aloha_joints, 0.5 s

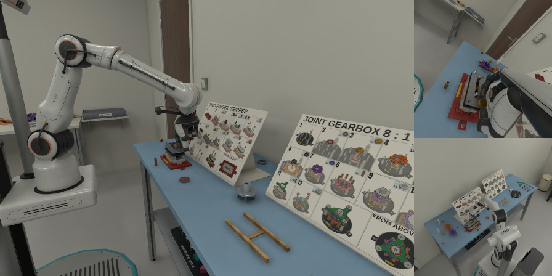R joints 27 18 99 13 90 -142, 557 -97 72, 2 3 -100, 27 96 3, 13, tips 16 41 154, 34 86 156, 9 63 99, -14 59 88, -31 58 79. Torso joints 417. Base. Camera 232 -1001 387, 43 86 -26, 89 -45 -1
[0.463, 0.320, 1.722, 0.230, 1.562, -2.480, 0.09, 0.016, 0.041, 0.154, 0.034, 0.086, 0.156, 0.009, 0.063, 0.099, -0.014, 0.059, 0.088, -0.031, 0.058, 0.079, 0.417, 0.000, 0.000, 0.000]

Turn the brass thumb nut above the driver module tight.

[0.463, 0.320, 1.723, 0.232, 1.560, -2.480, 0.00, 0.016, 0.054, 0.153, 0.035, 0.072, 0.153, 0.009, 0.063, 0.099, -0.014, 0.059, 0.088, -0.031, 0.058, 0.079, 0.417, 0.000, 0.000, 0.000]
